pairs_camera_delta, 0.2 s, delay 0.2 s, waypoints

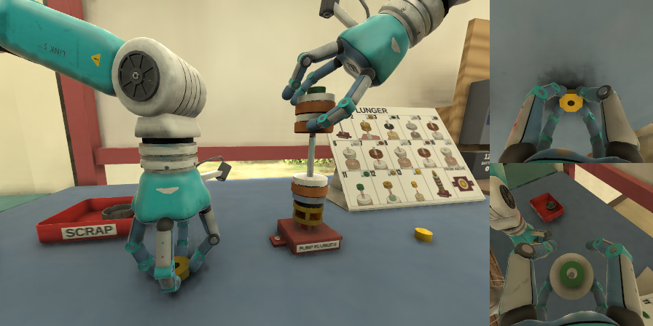R 93 -84 263, -67 58 47, 74 45 49, 67, tips 0 -37 123, 37 0 123, 0 43 123, -43 0 123. L -85 130 217, -1 99 17, 99 -2 15, 28, tips 0 18 122, 18 0 122, 0 -23 123, -23 0 123. Base. Head 8 10. Camera 180, 0 -99 -17

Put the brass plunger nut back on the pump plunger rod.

R: position x=+0 y=+8 z=+2 grip=-14 thumb thumb_x=+0 thumb_y=+0 thumb_z=+0 index index_x=+0 index_y=+0 index_z=+0 middle middle_x=+0 middle_y=-41 middle_z=-16 ring ring_x=+40 ring_y=+0 ring_z=-15 | L: position x=+0 y=-1 z=-1 grip=-14 thumb thumb_x=+0 thumb_y=-12 thumb_z=-6 index index_x=-19 index_y=+0 index_z=-10 middle middle_x=+0 middle_y=+22 middle_z=-10 ring ring_x=+22 ring_y=+0 ring_z=-11 | base forward=+0 left=+0 turn_left=+0.0 | head pan=-0.2 tilt=+0.0
